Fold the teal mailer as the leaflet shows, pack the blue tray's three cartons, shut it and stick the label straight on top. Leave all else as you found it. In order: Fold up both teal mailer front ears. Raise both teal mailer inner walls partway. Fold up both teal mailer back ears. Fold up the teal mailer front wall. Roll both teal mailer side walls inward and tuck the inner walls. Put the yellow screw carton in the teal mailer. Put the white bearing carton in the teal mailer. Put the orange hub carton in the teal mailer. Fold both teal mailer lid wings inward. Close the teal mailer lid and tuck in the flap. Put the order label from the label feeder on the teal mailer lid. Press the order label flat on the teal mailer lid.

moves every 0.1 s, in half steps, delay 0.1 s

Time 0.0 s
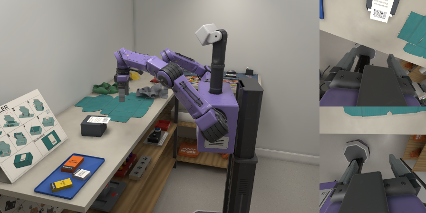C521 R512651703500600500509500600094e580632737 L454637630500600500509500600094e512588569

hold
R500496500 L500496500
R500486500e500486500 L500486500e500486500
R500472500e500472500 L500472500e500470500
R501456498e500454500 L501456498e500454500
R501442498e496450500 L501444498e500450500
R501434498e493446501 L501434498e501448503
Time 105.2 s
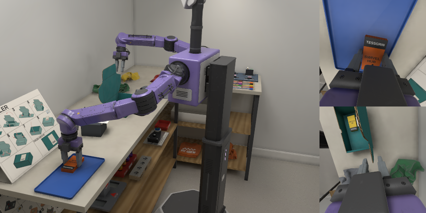C521 R432637761492594467404502529030e520589767 L404687547500600500403500524058e484609544

hold
L500500500500500500497
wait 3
L503476514500504500500
L507454531500508500500
L511436557500514500500
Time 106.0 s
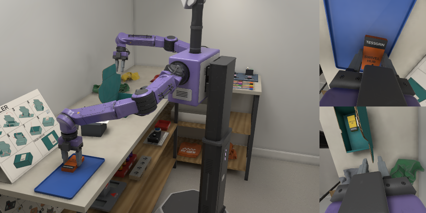C521 R432637761492594467404502529030e520589767 L404684549500600500403500526055e486610544

L517436574500518500500
L522440600500524500500
L525444618500530500500
L529448635501534498500
L531454647501536498500
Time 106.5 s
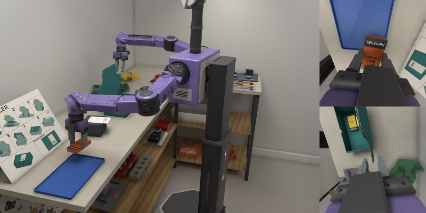C521 R432637761492594467404502529030e520589767 L409670571499600500410500543055e488610543

L532464654501538498500
L533476656501542498500
L533488658501544498500
L532496660501550498500
L532500669501556498500
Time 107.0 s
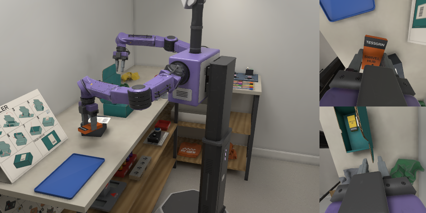C521 R432637761492594467404502529030e520589767 L415665605500600499428500569055e476603548

L532500675503562499500
L533502684503566499500
L533502689502570501500
L534502691500572500500e404452640
L535502694502572501500e416466652
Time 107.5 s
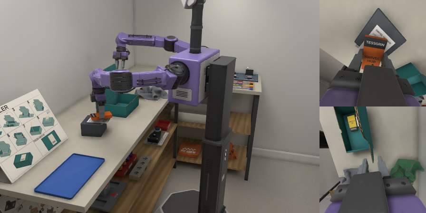C521 R432637761492594467404502529030e520589767 L422665644500600499470501596055e455591570

L534504691503570499500e430482660
L536504687503564499500e447492662
L537504679503556499500e463504660
L537504673503548499500e479510658
L536506660503536499500e494514642
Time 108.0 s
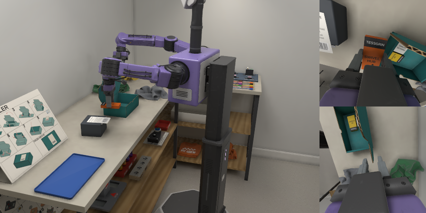C521 R432637761492594467404502529030e520589767 L430666685500600499517501599055e443589605

L536506649502526501500e506516634
L536514638e516520630
L539522633e526526627
L537538625e534538622
L536548618
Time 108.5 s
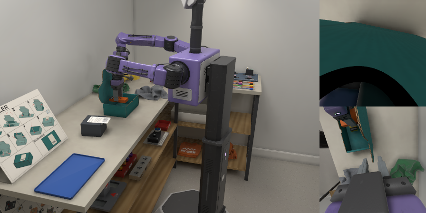C521 R432637761492594467404502529030e520589767 L438670715500600499528501596055e447594635

L528554596
L521554569
L511552537
L504552517
L500546504
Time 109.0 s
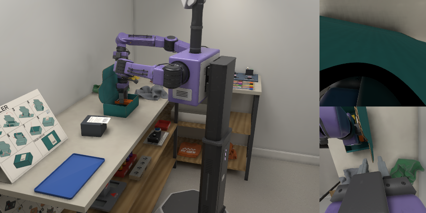C521 R432637761492594467404502529030e520589767 L442682729500600499528501596055e455603650

L500538500e503526503
L500524500
hold
hold
hold
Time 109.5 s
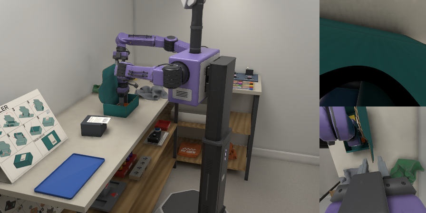C521 R432637761492594467404502529030e520589767 L442687729500600500528500596055e455606651

L500500500500500500509
hold
hold
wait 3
L500440500
L500384496503502499494e483434478
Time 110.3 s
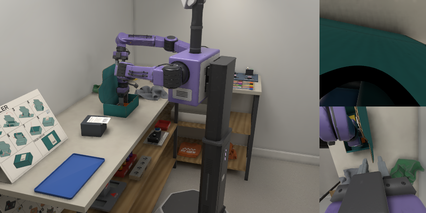C521 R432637761492594467404502529030e520589767 L442686729500600499528501596064e455605651

L493360480505510498500e472422452
L488384454510520497489e461442421
L476414417517536496500e448460373
R500500500 L465428384526550495488e444478330
L457438357534564497500e454498295
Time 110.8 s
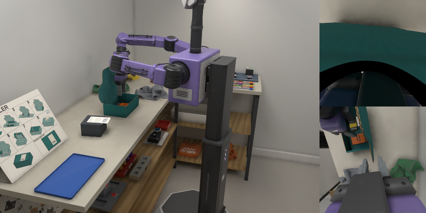C521 R432637762492594467404502529030e520589767 L438661718502600509545491589035e446592630

L457442346539574501495e477522281
R500498500 L459446351543580507500e504534290
L460450365545582512500e527544308
L453450388551584519500
L440450409555586525500
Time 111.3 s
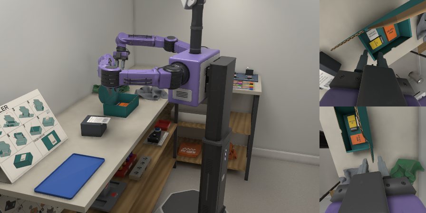C521 R432637761492594467404502529030e520589767 L429649687511592538587473542030e446599586

R501502503 L425458435559584531500
L415466459557580534500
L412482488553568535500
L418492510545554532500e491536522
L446500515530532523500
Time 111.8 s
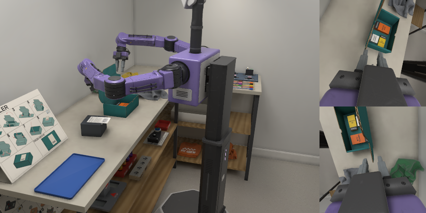C521 R432637762492594467404502529030e520589767 L411642679521574564597492479030e450606577

hold
L497500503
hold
L500500500500500500500
hold
